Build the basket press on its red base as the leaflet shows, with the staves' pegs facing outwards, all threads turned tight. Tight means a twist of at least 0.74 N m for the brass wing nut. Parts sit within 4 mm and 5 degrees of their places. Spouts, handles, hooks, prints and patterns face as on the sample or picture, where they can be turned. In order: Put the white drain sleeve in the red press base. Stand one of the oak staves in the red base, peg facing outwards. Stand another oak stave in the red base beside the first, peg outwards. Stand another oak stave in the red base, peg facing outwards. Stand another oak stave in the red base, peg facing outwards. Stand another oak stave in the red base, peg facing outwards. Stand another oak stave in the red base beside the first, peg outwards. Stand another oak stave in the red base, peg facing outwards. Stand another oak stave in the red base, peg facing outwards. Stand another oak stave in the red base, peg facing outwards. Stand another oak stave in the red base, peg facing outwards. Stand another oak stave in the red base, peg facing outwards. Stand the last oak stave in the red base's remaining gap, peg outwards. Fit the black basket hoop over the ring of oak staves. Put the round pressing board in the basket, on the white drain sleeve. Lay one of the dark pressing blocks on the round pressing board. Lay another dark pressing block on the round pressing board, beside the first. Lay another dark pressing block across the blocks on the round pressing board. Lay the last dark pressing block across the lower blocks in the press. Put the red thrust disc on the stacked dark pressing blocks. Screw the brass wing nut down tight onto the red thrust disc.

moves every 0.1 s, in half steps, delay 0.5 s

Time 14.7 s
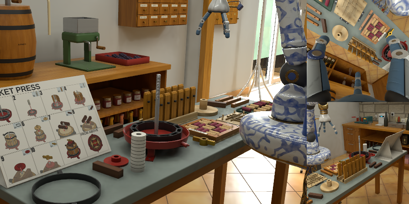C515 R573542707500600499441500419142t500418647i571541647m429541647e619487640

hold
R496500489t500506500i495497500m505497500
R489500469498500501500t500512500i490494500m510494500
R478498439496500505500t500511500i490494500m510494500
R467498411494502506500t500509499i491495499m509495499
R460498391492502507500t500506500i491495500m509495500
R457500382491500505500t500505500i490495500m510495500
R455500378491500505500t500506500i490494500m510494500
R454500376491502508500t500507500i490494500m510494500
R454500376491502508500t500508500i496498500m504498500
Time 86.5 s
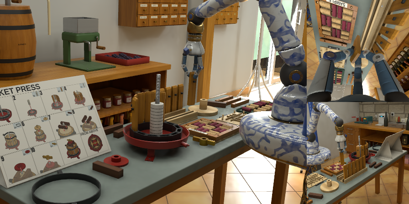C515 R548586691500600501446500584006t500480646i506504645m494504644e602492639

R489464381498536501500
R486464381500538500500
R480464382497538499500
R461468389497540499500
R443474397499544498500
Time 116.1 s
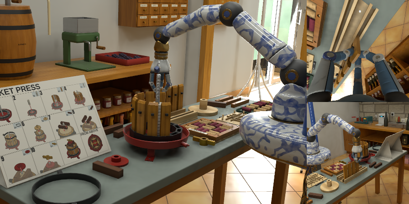C515 R514609702501600499424501565006t500481645i505504645m494504644e578518662

R534454407
R538460397
R540462394
R540464389
R533468386
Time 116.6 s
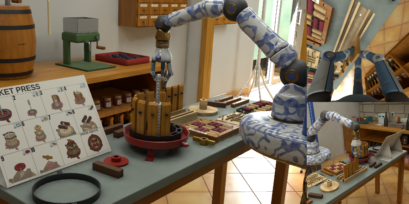C515 R515595699501600500424501565006t500481645i505504644m494504644e582511658

R526472385
R519478381
R511484380
R503490378
R497494379
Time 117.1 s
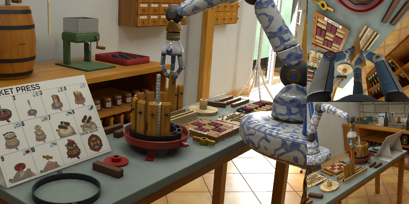C515 R525584671500600500424500566006t500481645i505504644m494504644e597495642

R492498378
R489504381500498500500
R490516390
R492528406
R494536441
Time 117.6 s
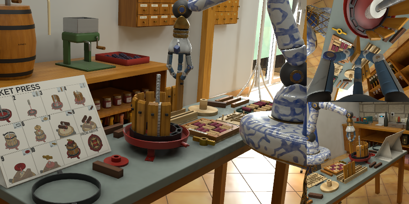C515 R529579642501600500425500566006t500481645i505504644m494504644e606490631

R498536476
R500522496
R500506500498500501500
hold
hold
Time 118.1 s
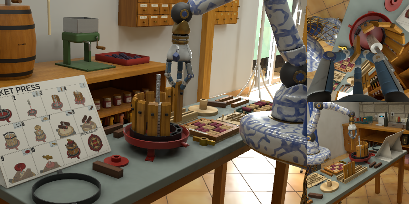C515 R527582609501600501424500565006t500481645i505504644m494504644e601492624

R495506507497498499500
R488512511495498499500
R489514509
R496514505
R501514502500498500500
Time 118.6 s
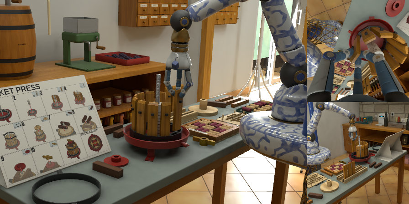C515 R526587605501600501424501565006t500481645i505504644m494504644e599493623

R500516500
R500520500
R500526500
R500528500
R500524500
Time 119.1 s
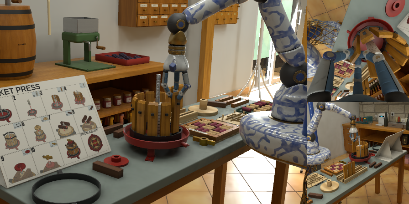C515 R525590607502600498423503564006t500481645i505504644m494504644e596494624

R502512499
R503504501
hold
hold
Rt500495499i506502502m495503502
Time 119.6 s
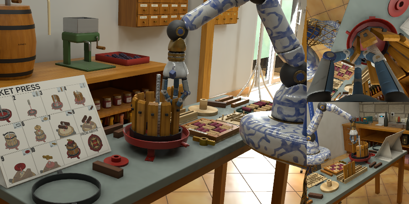C515 R525596607502600498423503564006t500481645i505504644m494504644e594495624

R500500500t500496499
Rt500496499i506503502
Rt500495499i504502501
Rt500492501
Rt500490502
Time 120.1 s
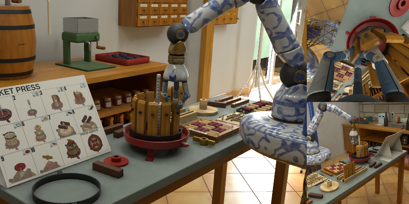C515 R525598607502600498423503564006t500480645i505504644m494504644e593496624

Rt500492502
hold
hold
hold
R500480500
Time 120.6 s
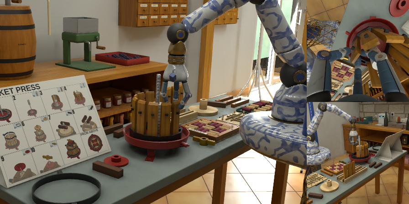C515 R525598607502600498423503564021t500471645i512507646m489507646e593496624

R501454502
R502424508
R503404521
R509408555
R516426588
R519456612
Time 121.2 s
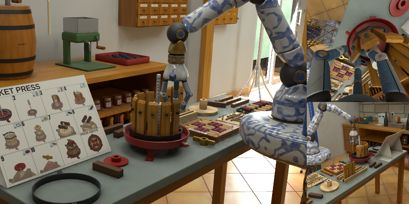C515 R525597607502600498423503564025t500465646i512507646m489507646e594495624

R519484621502502499500
R519500625
R519504628
R513510626
R504518627
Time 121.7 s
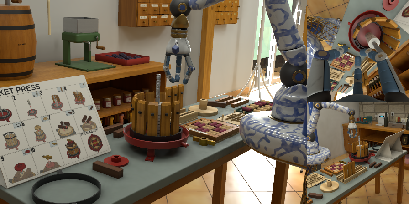C515 R527575618501600498423503564025t500465646i512507646m489507646e604490627

R493526624
R487534621503500501500
R480542618
R474548615
R469550615503502501500
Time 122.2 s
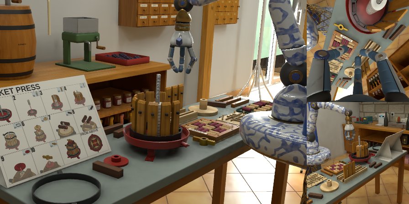C515 R531573649501600498423503564025t500465646i512507647m489507646e607490635

R470548612
R472548604
R476546590
R484538560
R490528531
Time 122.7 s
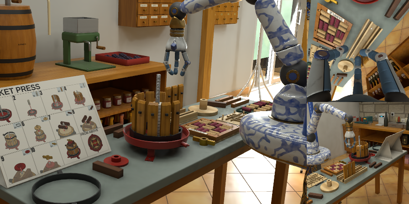C515 R528582682502600498423503564025t500465646i512507647m489507646e595498648

R494514510
hold
hold
R500498500501500502500
R500500500
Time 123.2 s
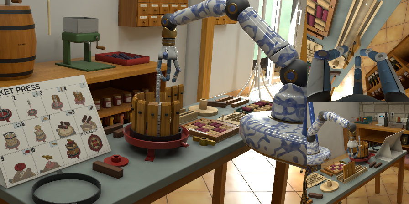C515 R521596710502600498424503565025t500465646i512507647m489507646e584514664

hold
R499502498t500502500i499500500
R500514500t500508500
R500528500t500511500
R500538500t500511500
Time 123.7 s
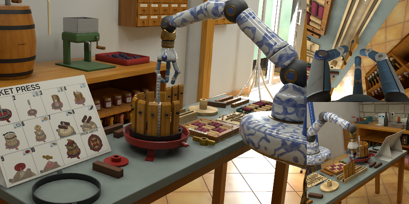C515 R521598712501600499424502565025t500465646i512507647m489507646e583515665

R502540499t500511500
R503534498t500511500
R504526495t500501500i497498499m503498499
R502514496t500502498i491494496m509494496
Rt500506495i486491492m514491492
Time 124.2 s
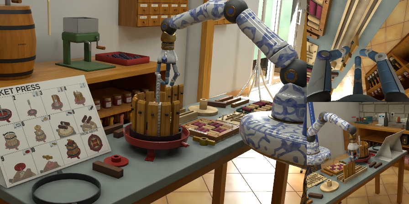C515 R521600712501600499424501565022t500469646i512507647m489507646e583516665

R501500502500502500500t500510494i487492492m512492492
Rt500512495i488492493m512492493
R500498500t500510496
hold
hold
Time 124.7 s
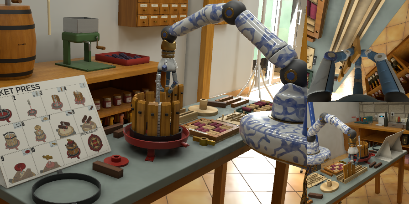C515 R521609711501600499424501565011t500480646i509506646m491506646e582517666

hold
R500478500i488493492m511493492
R500456500
R500444493500498500500
R502440480500496500500
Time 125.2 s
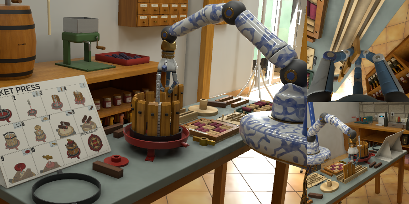C515 R521609711501600499424501565006t500480646i506504645m494504645e582517666

R507448445500492500500
R510462409500486500500
R512474385500482500500
R513480375499480498500
R514484372499480498500
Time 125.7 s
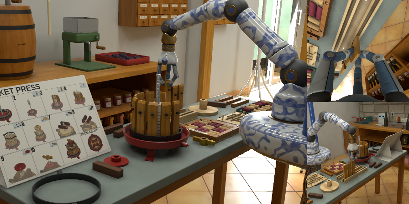C515 R521601711500600499424501565006t500480646i506504645m494504645e583514664

R514484369499480498500
R515484371499480498500
R514484372499480498500
R513484370499480498500
R513486370499480498500
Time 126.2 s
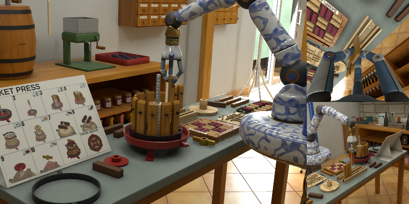C515 R524591683500600500415500552006t500480646i506504645m494504645e591501650

R514486372497480499500
R513486375497480499500
R513490386497482499500
R511496403499484498500
R506508439499490498500
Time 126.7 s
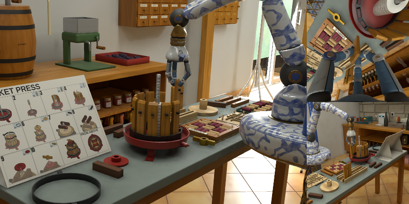C515 R528588651501600501407500537006t500480646i506504645m494504645e601492636

R502516471
R501512490498498501500
hold
hold
hold
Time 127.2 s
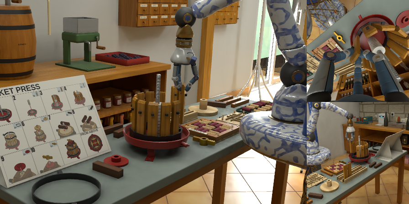C515 R531585617501600501402501519006t500480646i506504645m494504645e605490628

R490506503497500499500
R482512506
R484514505497500499500
R492514502
R498512501
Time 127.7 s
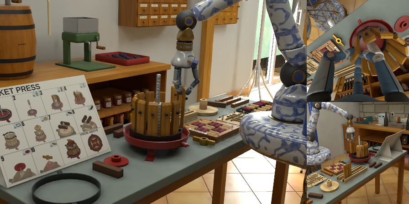C515 R531587615501600500402501518006t500480646i506504645m494504645e604490627

R501514502
R500522500
R500528500
R500528500
R503522501
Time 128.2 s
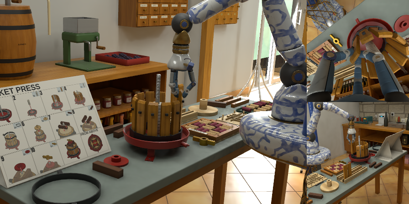C515 R529590616502600498402502518006t500480646i506504645m494504645e600492628

R503514501
R500504500
hold
R500500500
Rt500495500i505502502m495503502
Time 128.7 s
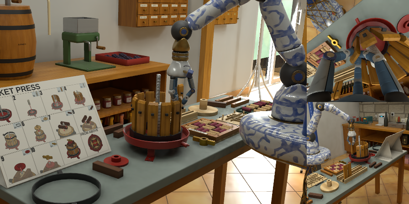C515 R529596616502600498402502518006t500480646i506504645m494504645e598493628

Rt500496499
Rt500496499m495503502
Rt500495499i504502501
Rt500492500
Rt500491501m499500500
Rt500492502
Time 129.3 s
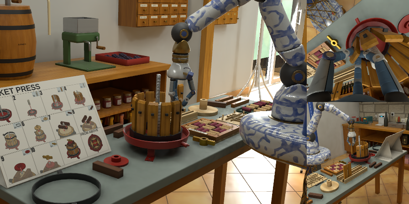C515 R529598616501600498402502518010t500478646i507504645m493505645e597493628

hold
hold
hold
R500480500
R500458504
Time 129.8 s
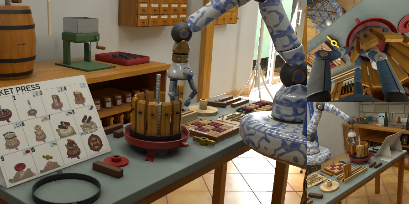C515 R529598616501600498402502518023t500468645i512507647m489507647e597493628

R500448528502504499500
R499450558502508499500
R499470593500512500500
R499490618500516500500
R498506628502518499500
R500512627502518499500
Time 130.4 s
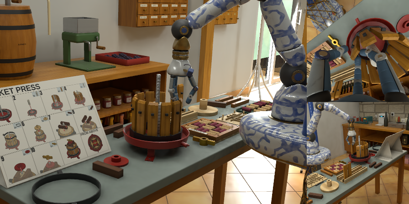C515 R529594616501600498402502518025t500465647i512507647m489507647e599492628

R501512629502520499500
R501512629502518499500
R498512628503518501500
R497512627501518502500
R500510627501518502500
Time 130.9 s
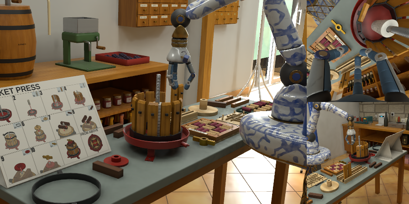C515 R528587638501600498404502528025t500465647i512507647m489507647e602492634

R500512627503518501500
R500512627503518501500
R500512627503518501500
R499512618503518501500
R498514600503516501500
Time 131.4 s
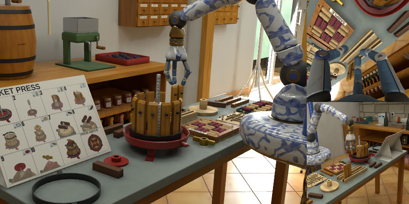C515 R528591673502600498411502545025t500465647i512507647m489507647e596497647

R500518567503510501500
R499518535
R498510513
hold
hold
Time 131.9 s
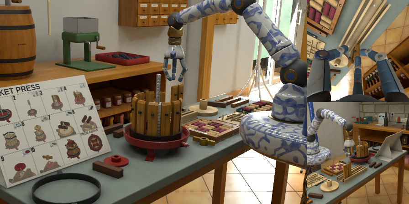C515 R528594708501600498419502559025t500465647i512507647m489507647e588509663

hold
R500498500500502500500
R500502500t500503500i499500500
R502514499t500509500
R503528498t500512500
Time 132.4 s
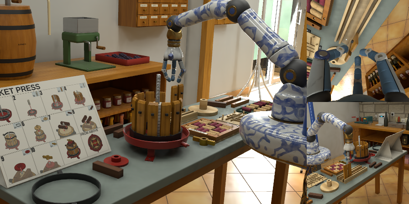C515 R528598721501600499423502564025t500465647i512507647m489507647e586515668

R503536498499502503500t500512500
R502540499t500512500
R503534498t500503499i498499499m502499499
R503526498t500503498i493496497m507496497
R503514498t500507496i486491493m514491493
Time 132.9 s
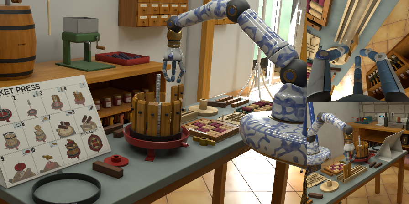C515 R528599721501600499424501565023t500468647i512507647m489507647e586515668

Rt500511495i484490491m516490491
Ri488492493m512492493
Ri487492492
Rm512492492
hold
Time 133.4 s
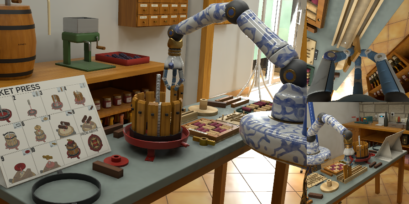C515 R529608721500600499424501565012t500480646i509506646m490506646e585517669

hold
R500480500
R499458498
R499442494500498500500
R500440484500494500500
R501450451500484500500
R501462414499474498500
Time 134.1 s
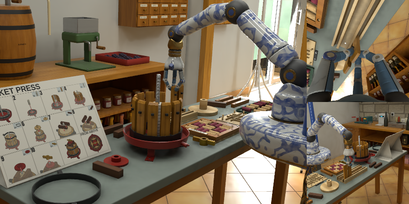C515 R529608720500600499424501565006t500481646i506504645m494504645e585517669

R502472388501464497500
R501480377500460500500
R502484372499460498500
R504484371499458498500
R501484370497458499500
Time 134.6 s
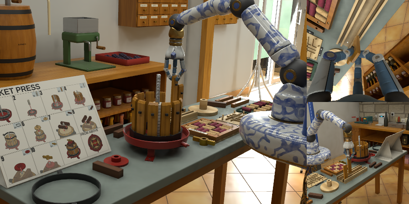C515 R529595713500600499419500559006t500481646i505504645m494504645e589510665

R502484372497460499500
R502486372499460498500
R501484370499458498500
R502484372497458499500
R502486376497460499500
